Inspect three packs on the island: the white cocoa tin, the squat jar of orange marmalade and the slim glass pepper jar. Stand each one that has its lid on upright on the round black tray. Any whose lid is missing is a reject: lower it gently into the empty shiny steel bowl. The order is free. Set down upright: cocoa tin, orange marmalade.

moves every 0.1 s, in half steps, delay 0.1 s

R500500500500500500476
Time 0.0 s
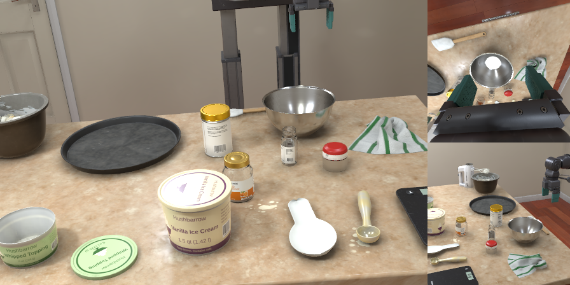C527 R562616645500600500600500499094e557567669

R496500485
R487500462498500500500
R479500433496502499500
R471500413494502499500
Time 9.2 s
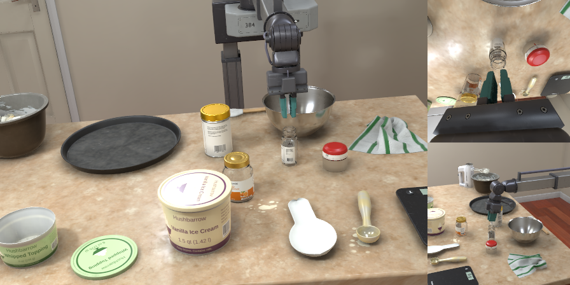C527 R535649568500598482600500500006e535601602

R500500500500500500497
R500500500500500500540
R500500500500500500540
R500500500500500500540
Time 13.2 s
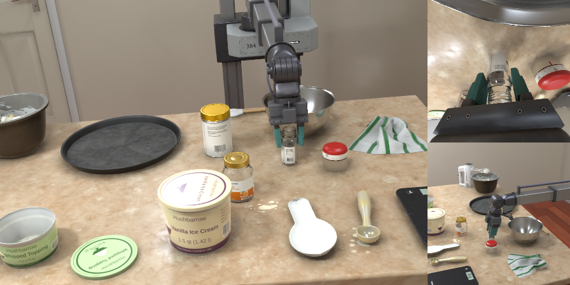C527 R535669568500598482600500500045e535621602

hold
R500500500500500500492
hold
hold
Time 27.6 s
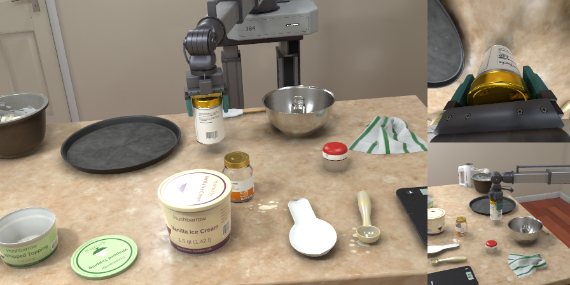C527 R482653596501600501600499506084e490604619

R389500534
R386500535500500502500
R388500538
R390500536
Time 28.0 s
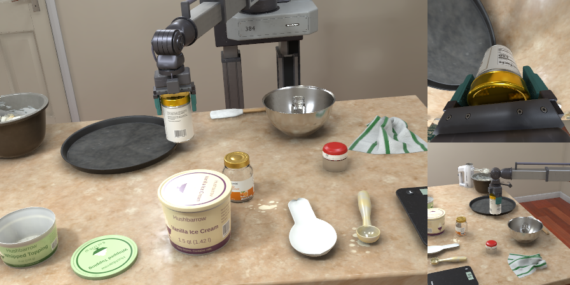C527 R460653603500600500600500506084e471604625

R388500536
R388500536
R388500536
R388500536
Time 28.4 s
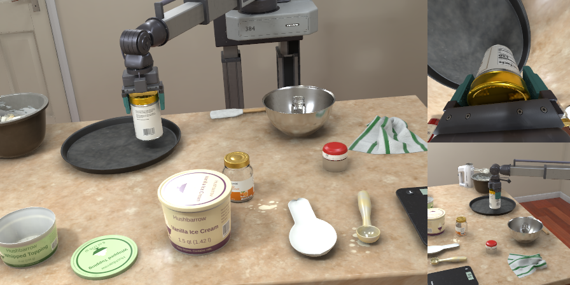C527 R437653610500600500600500506084e452605631

R386500535
R393500534
R403500531498500502500
R420500526
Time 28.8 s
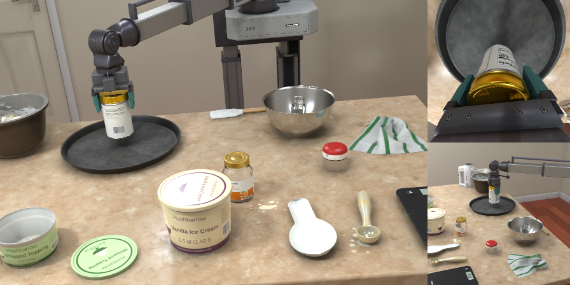C527 R415653617500600500600500506084e432605637

R441500518
R460500511
R479500507
hold
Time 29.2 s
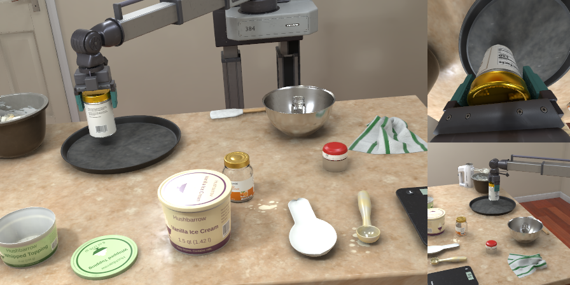C527 R404653621500600499600500506084e420605640

hold
hold
hold
R500504500
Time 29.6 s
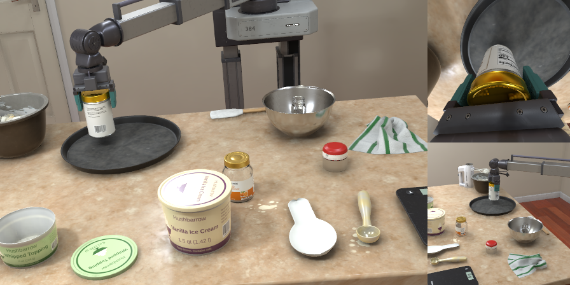C527 R404653621499600499600501506084e419605641

R500516500e498518498
R500532500e498532498
R500542500e500542498
R500540500e500540498
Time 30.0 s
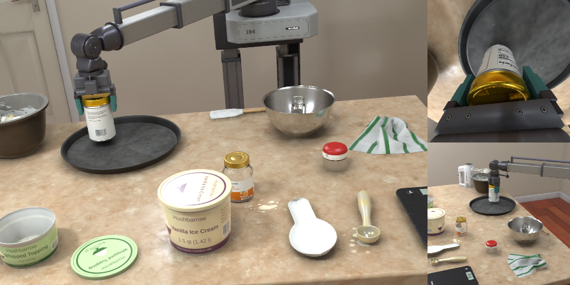C527 R403657621499600499600501506084e419608641

R500526500e498528498
hold
hold
R500500500500500500510
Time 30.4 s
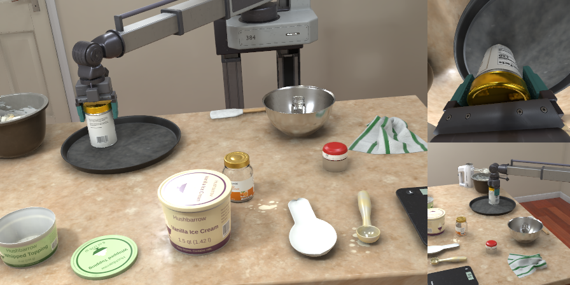C527 R403662621499600499600501506084e419613640

hold
hold
hold
hold
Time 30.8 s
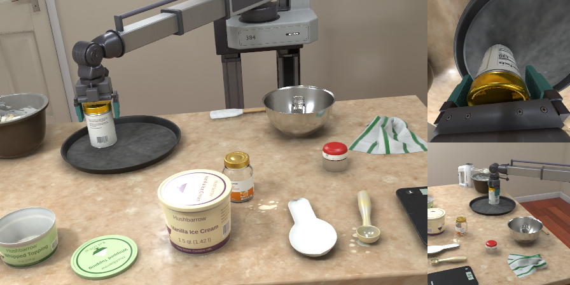C527 R403662621499600499600501506094e419613641

hold
R500498500
R500490500e500490498
R500472500e500472498
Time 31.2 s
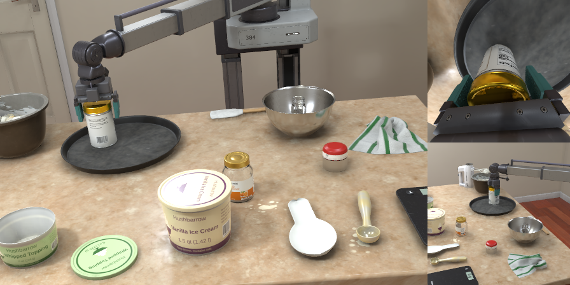C527 R403662621499600499600501506094e419613641

R500456500e500458498
R500444500e500452498
R500442500e500452500
R500446500e500452500
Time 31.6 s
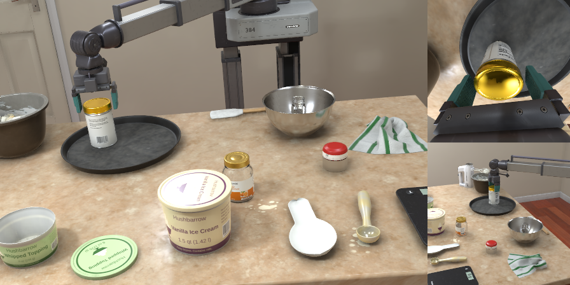C527 R403653621499600499600501506094e419606641

R500456500e500456500
hold
hold
hold
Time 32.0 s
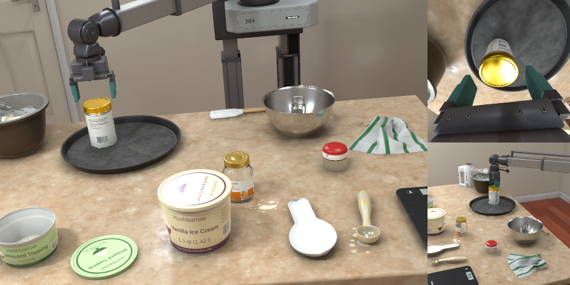C527 R403646621499600499600501506094e419597641

hold
hold
R512498483496516501500
R525498465489534505500
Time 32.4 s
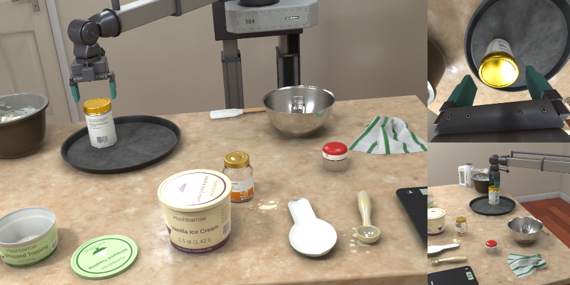C527 R403647621499600499600501506094e419598641

R539498447483552508500
R547498436479564507500
R554496429475568505500
R556492429472568500500
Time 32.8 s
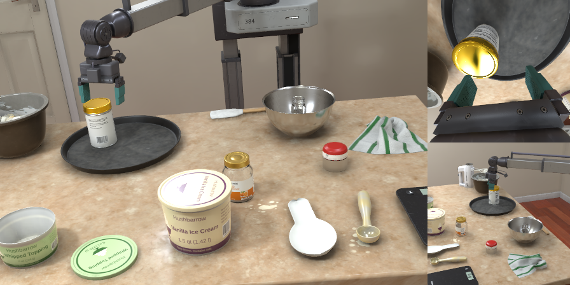C527 R412646610493599489595503468094e428598636

R560490427468568496500
R560488427467568494500
R560488425467566490500
R564486426466564485500
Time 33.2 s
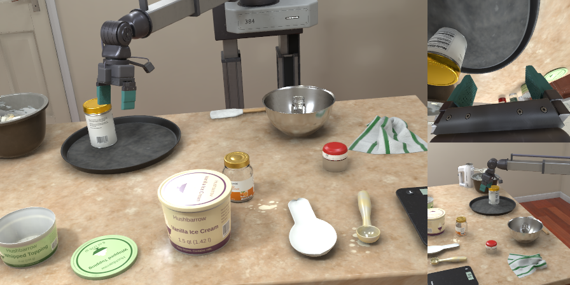C527 R423644595486595473570490429094e441598630

R566484426464564481500
R568482426463562477500
R570480427463560473500
R570478427462558469500
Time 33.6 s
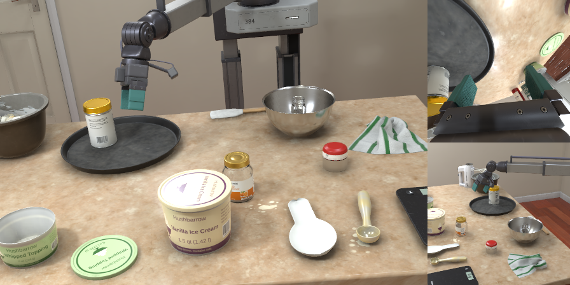C527 R437641580483589457530463412094e454598624

R572478429462556467500
R574476429463554463500
R578476432463552459500
R580474432463550457500
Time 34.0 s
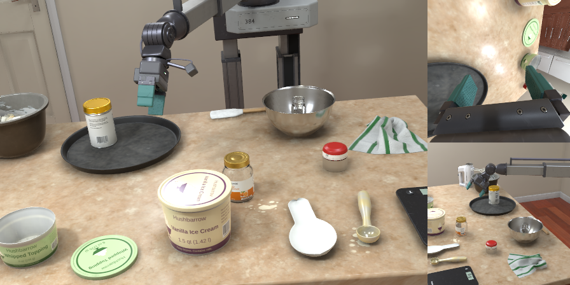C527 R451637566484580442485440421094e467598618

R577472434466546455500
R579472434466544451500
R581472436467540447500
R581470438467540445500
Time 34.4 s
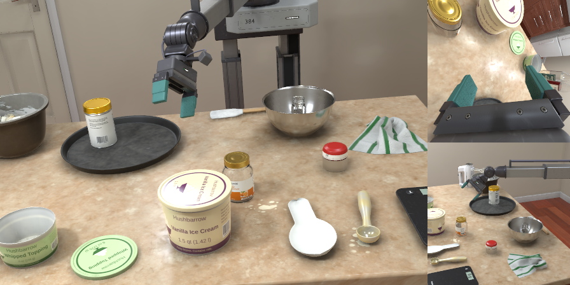C527 R467631552487569429442436449094e480598611

R583468440469536443500
R584468443470534439500
R584468445472530438500
R582468448474528438500
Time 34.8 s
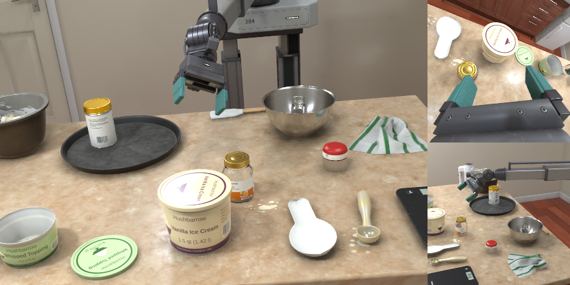C527 R484625540493557418411459479094e492598605

R571472455479524447500
R557476465484518455500
R541482477488510468500
R526488485493506479500
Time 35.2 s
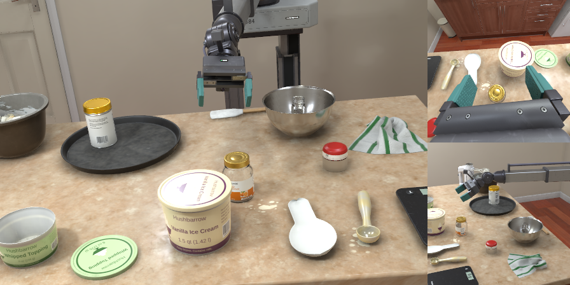C527 R497620532499546411400491497094e502598600

R515492492496504487500
R509496495497502494500
hold
hold
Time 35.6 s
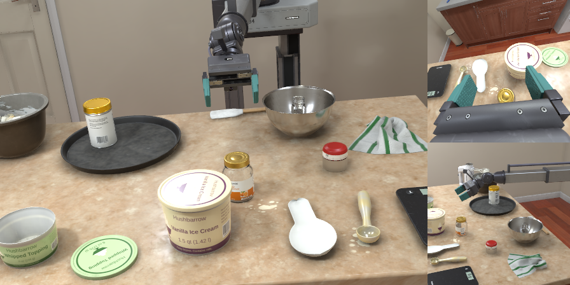C527 R501619530500544410400500500094e504598599

R500500500500500500500
hold
hold
R500504500
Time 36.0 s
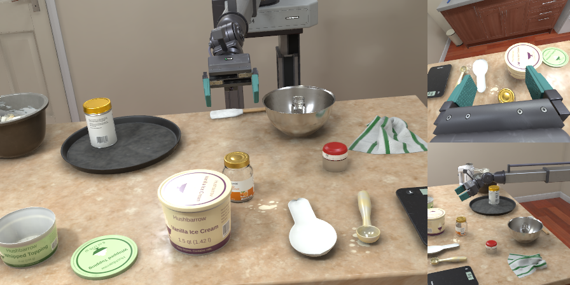C527 R501619530500544410400500500094e505598598

R500514500e500514500
R500530500e500528500
R500544500e500542498
R500558500e498548498
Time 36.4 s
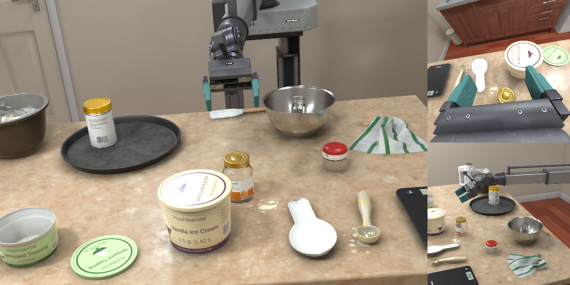C527 R501623530500544410400500500094e505600598

R500564500e499548496
R500560500e499548496
R500558500e500548498
R500554500e500548500
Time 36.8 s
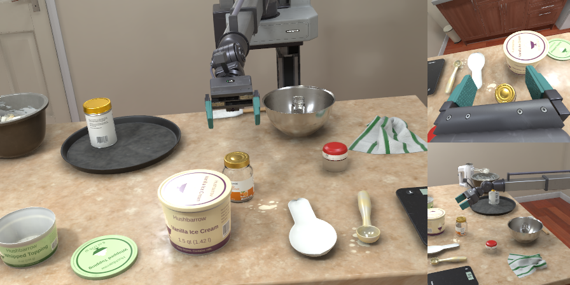C527 R501634530500545411400500500094e505610598

R500552500e500548500
R500554500e500548500
R500552500e500548500
R500544500e500548502
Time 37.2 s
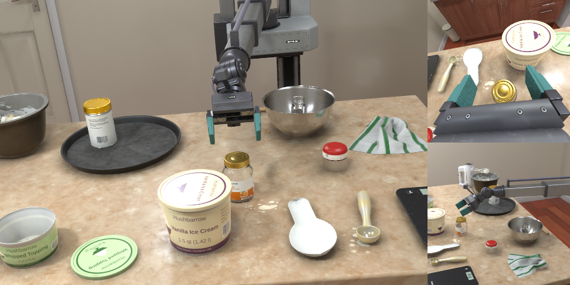C527 R501644530500545411400500500094e505620598

R500530500e500534502
hold
hold
hold
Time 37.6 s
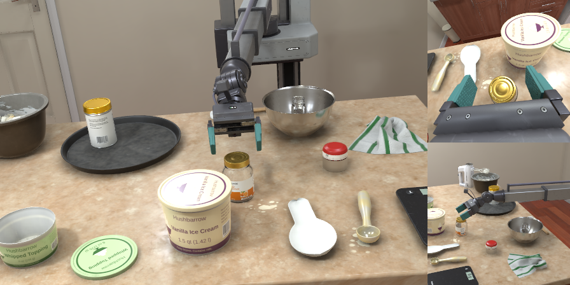C527 R501649530500544410400500500094e505627598

hold
hold
R500506500e500508500
R500522500e500522500
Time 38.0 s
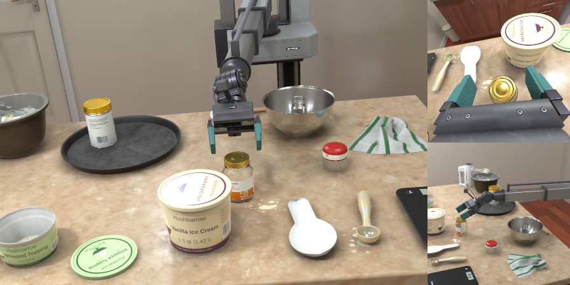C527 R501649530500544410400500500094e505627598

R500540500e500538500
R500554500e500548498
R500560500e499548496
R500560500e499548496
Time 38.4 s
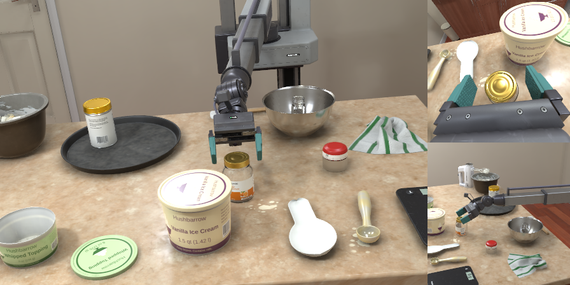C527 R501657530500544410400500500094e505634598

R500554500e500548498
R500540500e500546502
R500522500e500528502
hold
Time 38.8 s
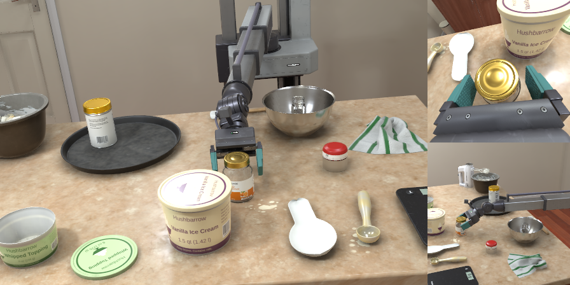C527 R501666530500544410400500500094e505644598

hold
R500498500500500500492
hold
hold
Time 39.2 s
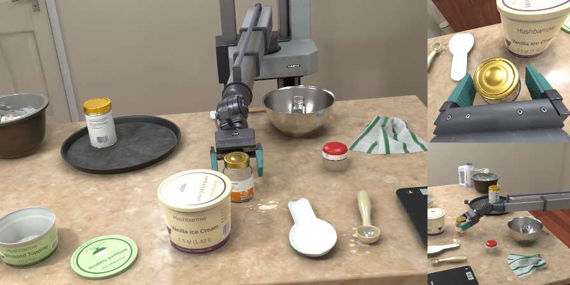C527 R501666530500544410400500500094e505645598

hold
hold
R500500500500500500492
hold
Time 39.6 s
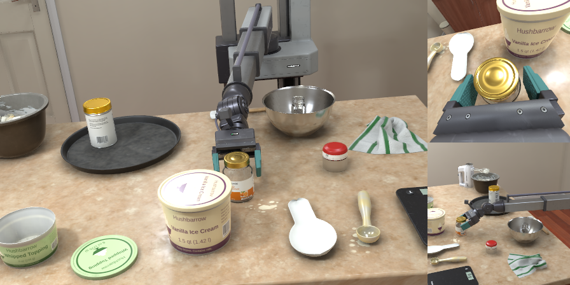C527 R501666530500544410400500500081e505645598

R500500500500500500492
hold
R500500500500500500492
hold
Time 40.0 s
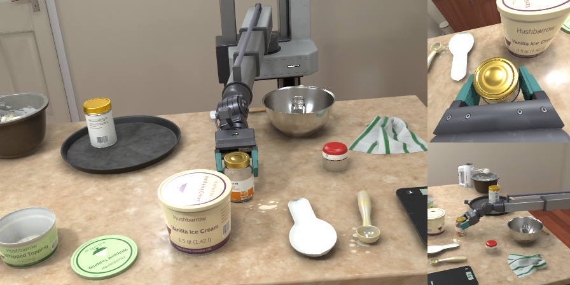C527 R501666530500544410400500500071e505645598

R500500500500500500492
hold
hold
R500496500
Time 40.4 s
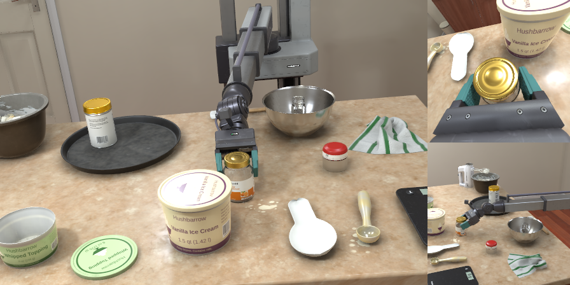C527 R501666530500544410400500500071e505645598

R500484500e500484500
R500466500e500468500
R500454500e500456500
R500454500e500454500
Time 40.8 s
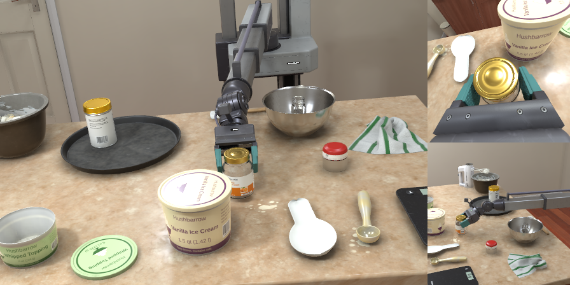C527 R501662530500544410400500500071e505642598

R500466500e500466500
hold
hold
hold
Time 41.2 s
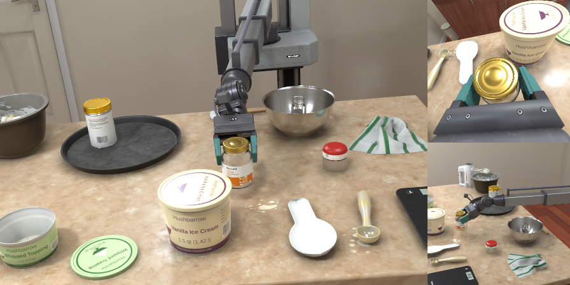C527 R501656530500544410400500500071e505635598

hold
R481498522500502500500
R462498545500506500500
R440498571500508500500
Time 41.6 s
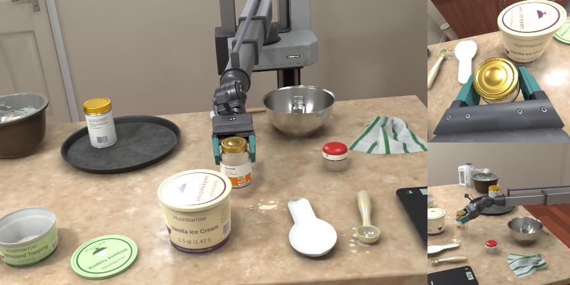C527 R498656532499544410400500501071e504635599

R428500583500510500500
R419500590500510500500
R421500590500510500500
R419500590500512500500
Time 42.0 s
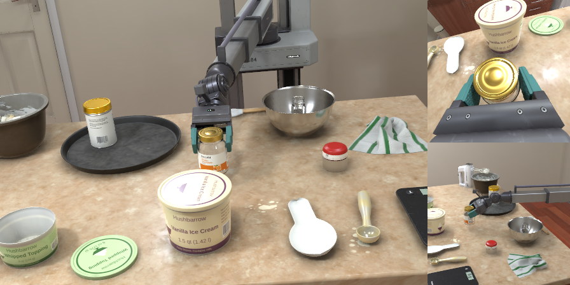C527 R484656549494543410400500507071e495635615

R419500590500514500500
R419500590500514500500
R419500590500512500500
R417500590500512500500
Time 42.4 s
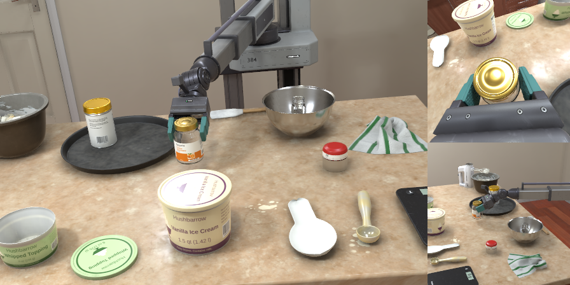C527 R468656567486543411401500516071e484635632

R420500588500514500500
R419500590500516500500
R420500588500514500500
R420500588500514500500
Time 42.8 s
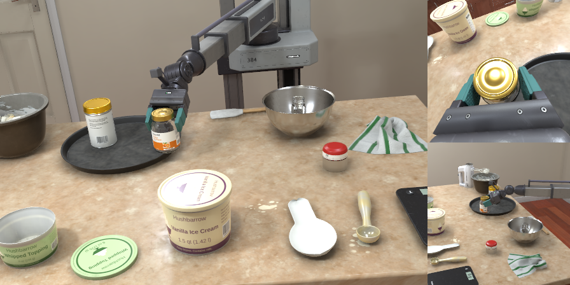C527 R452656585477543413403500525071e474635649

R422500588500516500500
R431500578500514500500
R443500565500512500500
R457500547500508500500
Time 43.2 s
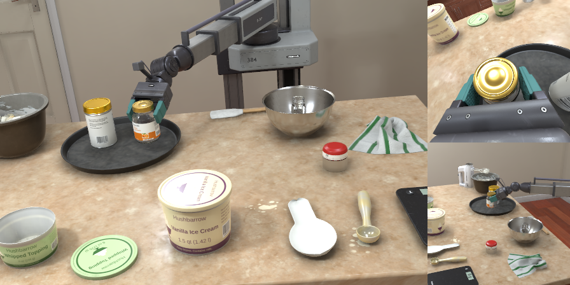C527 R437656602470543415406500534071e465635663

R471500534502506500500
R486500516
R493500505500502500500
hold
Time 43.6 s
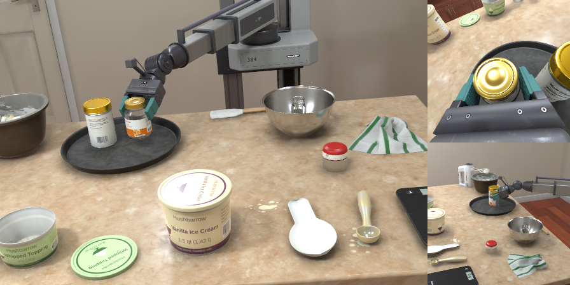C527 R432656608467544417407500537071e461635669

hold
hold
R502506500e502508502
R502518500e502520502
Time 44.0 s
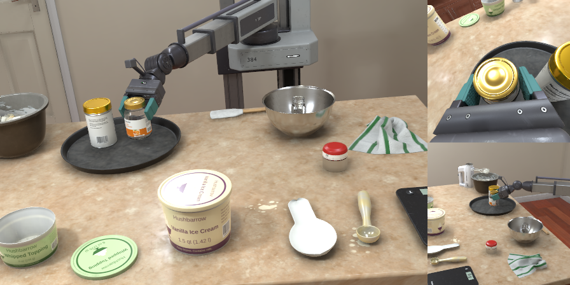C527 R432656608466544417407500537071e461635669

R500534500e500536500
R500544500e500544500
R500542502e500542500
R500526502e500526500
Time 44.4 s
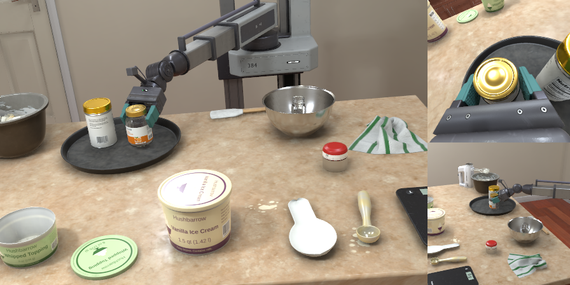C527 R432663608466544417407500537071e461641669

hold
hold
hold
R500504500500500500523
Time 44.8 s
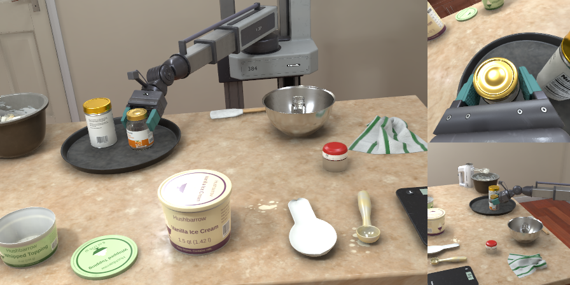C527 R432665608466543416407500537071e462644670

hold
hold
R498504498502500498500
hold
